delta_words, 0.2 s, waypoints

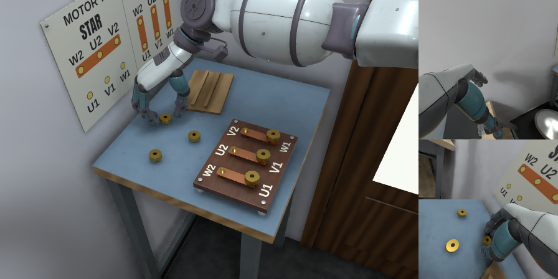R -124 542 618, 0 100 0, -97 0 -24, 34, tips 21 30 153, 34 85 155, 9 85 155. L -297 241 91, 0 100 0, 90 0 -43, 119, tips 21 13 152, 30 -130 154, 6 -130 154. Base. Camera 570, -3 71 70, 100 4 0

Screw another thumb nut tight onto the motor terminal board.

R down 4 tipaway 0 close 14t500508500i500492500m500491500 L right 0 B500500500
